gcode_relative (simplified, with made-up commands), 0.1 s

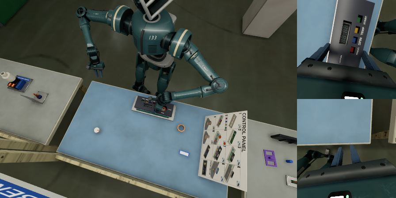R 367 -294 925, 31 14 -94, 44 -90 0, 24. L 351 212 884, 11 -35 -93, -97 -26 -1, 98. Base. Camera 679 383 1873, -33 -22 -92, -51 86 -2

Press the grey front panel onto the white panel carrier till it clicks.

T2 G91 G1 X0.6 Y0.7 Z-1.5 A0.0 B0.0 C0.0 S89.7
